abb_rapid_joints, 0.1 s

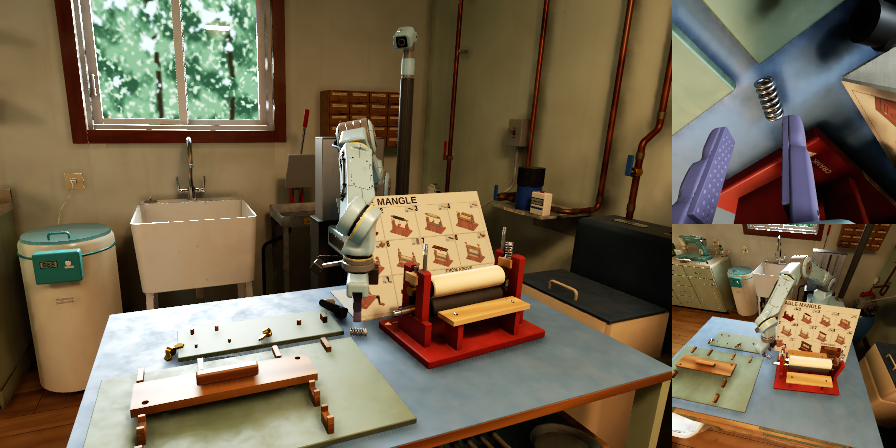R joints 34 59 13 67 -31 65 -103, 640 -299 60, 0 1 -100, -91 41 0, 36. Torso joints 576. Base. Camera 1431 -644 454, -91 34 -23, 34 94 1
MoveAbsJ [33.9,59.1,13.1,66.6,-30.7,65.5,-103.5], vmax, fine, tool0;
g_MoveTo 36.1;
Set_torso [575.7];
Set_base [0.0,0.0,0.0];

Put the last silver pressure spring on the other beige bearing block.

MoveAbsJ [32.9,60.5,12.8,66.7,-30.5,63.5,-101.6], vmax, fine, tool0;
g_MoveTo 29.1;
